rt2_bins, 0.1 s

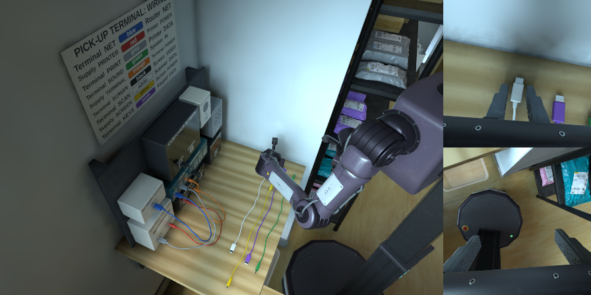R 263 -20 109, 2 -17 -99, 35 -92 16, 110. L 486 155 17, 37 -44 -82, -76 -65 0, 26. Base. Camera -182 835 1110, 59 -35 -73, -51 -86 0

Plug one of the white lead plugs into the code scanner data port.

0 128 128 128 128 128 128 0 128 128 128 128 128 128 255 128 128 128
